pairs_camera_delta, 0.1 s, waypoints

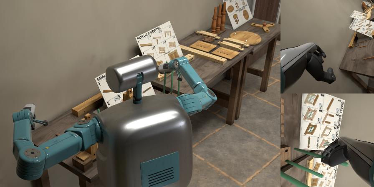R 157 -134 2395, 15 18 97, -98 -10 17, 4, tips 17 35 124, 24 54 125, 6 56 126. L -496 124 1780, -8 56 83, 17 83 -54, 28, tips 16 -17 107, 16 -77 107, 6 -44 74. Base. Camera 1387, 0 -85 -52

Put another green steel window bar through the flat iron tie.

R: position x=-50 y=-15 z=-91 rotation rx=-4.7 ry=-12.2 rz=-7.5 grip=-4 thumb thumb_x=-1 thumb_y=+11 thumb_z=-4 index index_x=+0 index_y=-2 index_z=+0 middle middle_x=-1 middle_y=-8 middle_z=-4 | L: position x=+0 y=+0 z=+0 thumb thumb_x=+0 thumb_y=+0 thumb_z=+0 index index_x=+0 index_y=+0 index_z=+0 middle middle_x=+0 middle_y=-1 middle_z=-1 | base forward=+0 left=+0 turn_left=+0.0
